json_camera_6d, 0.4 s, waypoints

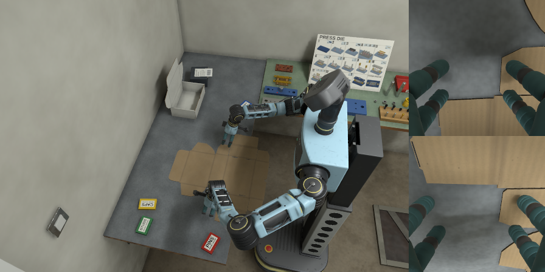R 132 8 1787, -14 56 81, -24 78 -58, 84, tips 19 -51 132, 19 49 132, -19 44 132, -19 -44 132. L 22 339 1537, -13 53 83, 23 -80 55, 57, tips 19 37 131, 19 -36 131, -19 -40 131, -19 38 131. Base. Camera 1462, -6 -61 -79
{"right": {"position": [0.132, 0.008, 1.787], "rotation": [0.960, 0.280, -0.023, -0.241, 0.779, -0.579], "gripper": 0.084, "thumb": [0.019, -0.051, 0.132], "index": [0.019, 0.049, 0.132], "middle": [-0.019, 0.044, 0.132], "ring": [-0.019, -0.044, 0.132]}, "left": {"position": [0.022, 0.339, 1.537], "rotation": [-0.963, -0.267, 0.017, 0.232, -0.802, 0.551], "gripper": 0.057, "thumb": [0.019, 0.037, 0.131], "index": [0.019, -0.036, 0.131], "middle": [-0.019, -0.040, 0.131], "ring": [-0.019, 0.038, 0.131]}, "base": [0.000, 0.000, 0.000]}

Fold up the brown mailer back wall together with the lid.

{"right": {"position": [0.159, 0.052, 1.737], "rotation": [0.958, 0.286, -0.013, -0.240, 0.778, -0.580], "gripper": 0.101, "thumb": [0.019, -0.058, 0.131], "index": [0.019, 0.058, 0.131], "middle": [-0.019, 0.058, 0.131], "ring": [-0.019, -0.058, 0.131]}, "left": {"position": [-0.007, 0.307, 1.512], "rotation": [-0.976, -0.213, -0.039, 0.193, -0.937, 0.292], "gripper": 0.060, "thumb": [0.019, 0.038, 0.131], "index": [0.019, -0.038, 0.131], "middle": [-0.019, -0.039, 0.131], "ring": [-0.019, 0.039, 0.131]}, "base": [0.000, 0.000, 0.000]}
